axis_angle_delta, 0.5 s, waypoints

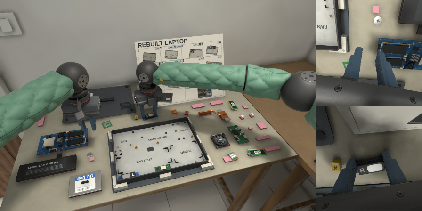R 921 124 21, 0 0 -100, 13 -99 0, 46. L 812 365 107, 0 0 -100, 16 99 0, 25. Camera 286 254 635, 72 -20 -66, -26 -97 1

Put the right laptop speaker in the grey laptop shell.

right position: -6.2 -2.4 5.7; rotation: -0.02 0.00 -1.00 2.2; gripper: 3.7
left position: 0.0 0.0 0.0
